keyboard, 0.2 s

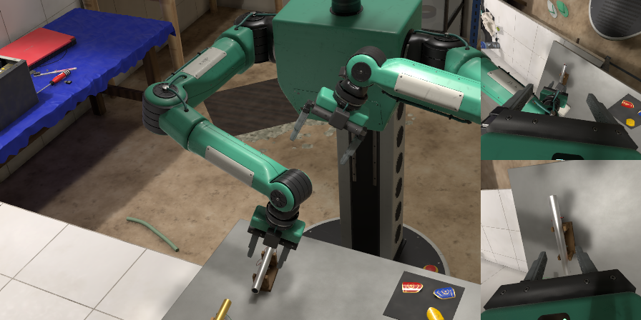R -69 1136 1191, -32 94 9, 90 33 -28, 58. L 69 921 1292, -49 87 -3, 85 48 -21, 110. Camera 1210, -7 59 81, 99 11 0

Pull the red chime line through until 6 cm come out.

R> a9 r32 w11 k1 l4 z26
